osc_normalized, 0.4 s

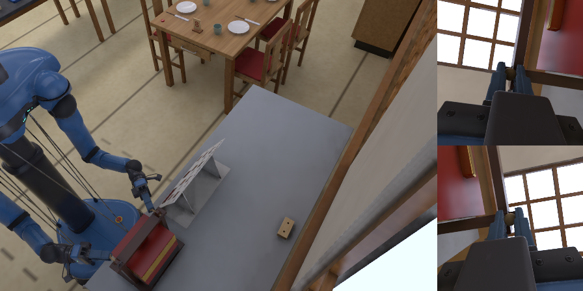R 564 -119 301, 87 50 0, 0 0 100, 16. L 574 124 301, 86 -50 0, 0 0 -100, 16. Base. Camera 1114 -180 1531, -31 48 -82, 84 54 0

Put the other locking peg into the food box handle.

[0.030, 0.001, -0.004, 0.000, 0.000, 0.000, 0.99, 0.000, 0.000, 0.000, 0.000, 0.000, 0.000, 0.99, 0.000, 0.000, 0.000]
